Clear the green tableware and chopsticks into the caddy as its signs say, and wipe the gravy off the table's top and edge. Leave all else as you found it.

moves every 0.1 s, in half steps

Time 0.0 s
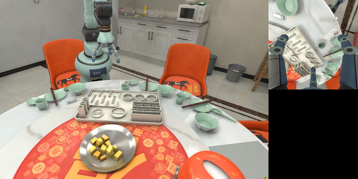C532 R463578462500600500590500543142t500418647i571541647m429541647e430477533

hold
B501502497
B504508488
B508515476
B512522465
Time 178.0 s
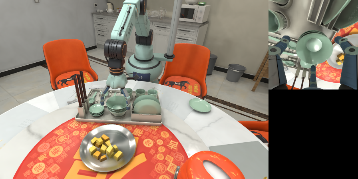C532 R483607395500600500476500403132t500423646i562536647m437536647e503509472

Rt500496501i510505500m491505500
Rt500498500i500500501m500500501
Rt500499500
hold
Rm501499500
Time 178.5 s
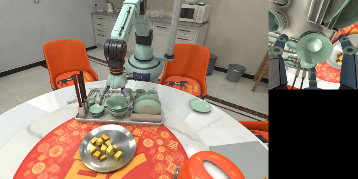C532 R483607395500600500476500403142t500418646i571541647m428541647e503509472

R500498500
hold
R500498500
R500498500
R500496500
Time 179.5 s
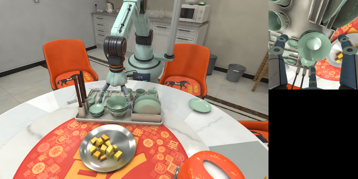C532 R483602395500600500476500403142t500418646i571541647m429541647e503508473

R510428503500504500500
R525410507500508500500
R562428517500512500500
R600458524500516500500
R618486530502516500500
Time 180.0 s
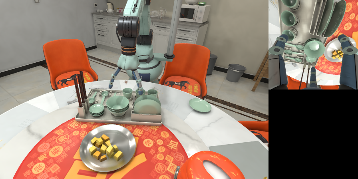C532 R496586399499600500468499405142t500418646i571541647m429541647e510498481

R621506532502514498500
R621520532500514498500
R621526532500514498500
R618528530500514500500
R616530530500514500500
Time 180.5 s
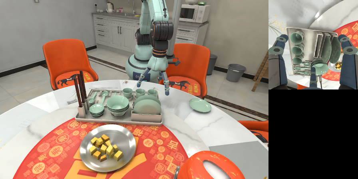C532 R532592409499600500454499411142t500418646i571541647m429541647e522492487

R616530530502514498500
R616530530502514498500
R616530530500514498500
R618530530500514498500
R616530530500512498500
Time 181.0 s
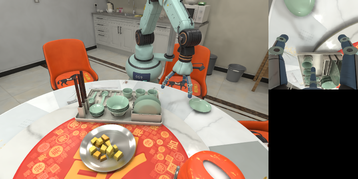C532 R561599416499600500443500417142t500418646i571541647m429541647e534493487

R616530530500512498500
R616534530500512498500
R616540530500510498500
R608548527500510498500
R602556526500512498500
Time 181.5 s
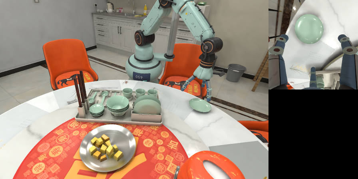C532 R595611426499600500434499425142t500418646i571541647m429541647e549500484

R571556518500510498500
R538550512500508498500
R515530504
R504510502
hold
hold
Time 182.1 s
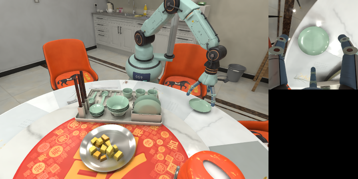C532 R603620428500600500430500428142t500418646i571541647m429541647e556506481

R500524498
R500548496
R500556496
R500552498
R500544500500500500500
